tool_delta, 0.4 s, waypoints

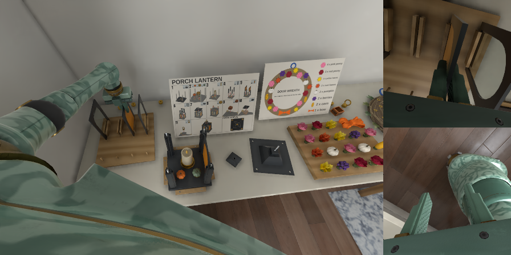R 325 594 -109, 1 100 1, -51 1 -86, 48. L -315 606 523, 2 100 0, 99 -2 16, 4. Base. Head 24 55. Camera 754, 0 82 57, 100 0 0

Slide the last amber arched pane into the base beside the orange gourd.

R500500500 L463529366500500500496 B500500500 E500499
